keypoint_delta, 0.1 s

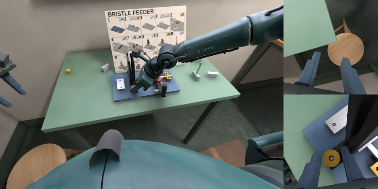R -34 396 377, -56 82 13, 23 0 97, 35. L -371 276 224, 0 100 0, -32 0 -95, 36. Base. Head -12 50. Camera 1258, 0 77 64, 100 0 0

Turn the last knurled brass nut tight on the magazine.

R502500512510501510487501443 L500500500 B500500500
